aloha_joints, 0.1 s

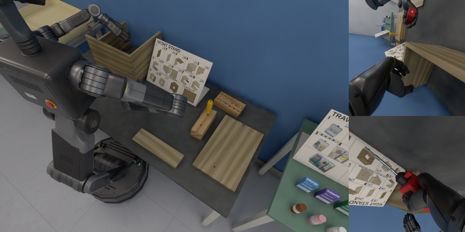R joints 38 51 -105 123 -46 -67 -57, 364 -157 177, 97 9 22, 19 31 -93, 0, tips 16 38 119, 20 47 118, 5 43 119, -11 47 118, -29 64 109. L joints 60 27 -52 77 87 -68 -97, 571 65 281, 55 -21 -81, 47 88 9, 35, tips 15 -22 124, 21 -71 125, 4 -71 125, -13 -71 122, -28 -73 109. Torso joints 377. Base. Camera -343 -668 1050, 52 22 -83, 39 -92 0
[1.043, 0.468, -0.916, 1.340, 1.527, -1.194, -1.689, 0.36, 0.015, -0.022, 0.124, 0.021, -0.071, 0.125, 0.004, -0.071, 0.125, -0.013, -0.071, 0.122, -0.028, -0.073, 0.109, 0.664, 0.899, -1.834, 2.151, -0.804, -1.177, -0.999, 0.00, 0.016, 0.038, 0.119, 0.020, 0.047, 0.118, 0.005, 0.043, 0.119, -0.011, 0.047, 0.118, -0.029, 0.064, 0.109, 0.377, 0.000, 0.000, 0.000]

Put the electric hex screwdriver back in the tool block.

[1.043, 0.468, -0.916, 1.340, 1.526, -1.195, -1.688, 0.36, 0.015, -0.021, 0.124, 0.021, -0.072, 0.125, 0.004, -0.072, 0.125, -0.013, -0.072, 0.122, -0.028, -0.074, 0.109, 0.603, 1.088, -1.837, 2.177, -1.054, -1.104, -0.676, 0.00, 0.019, 0.069, 0.102, 0.020, 0.030, 0.108, 0.005, 0.041, 0.119, -0.011, 0.047, 0.118, -0.028, 0.062, 0.109, 0.377, 0.000, 0.000, 0.000]
